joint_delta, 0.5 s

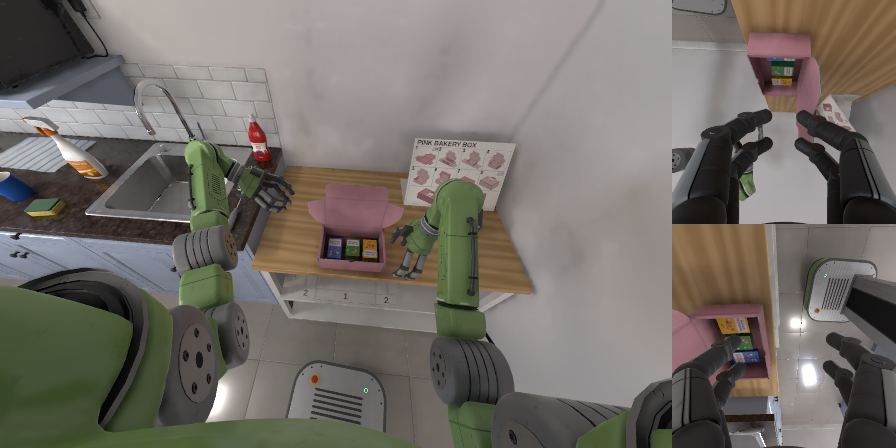R joints -3 -28 94 50 85 -159 -105, 440 -114 1027, -3 23 -97, -100 -9 1, 95, tips 18 -55 147, 18 55 147, -18 56 147, -18 -56 147. L joints 29 22 58 20 121 -156 -118, 562 261 1075, 7 -80 -60, 100 9 -1, 26, tips 18 21 147, 18 -21 147, -18 -21 147, -18 21 147. Torso joints 762. Base. Camera 89 18 1601, 60 10 -79, 17 -99 0

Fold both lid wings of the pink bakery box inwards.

R501492505504503500500501t500500500i500501500m500500500r500500500 L502493511497506494503499t500500500i500499500m500500500r500500500 B503499500
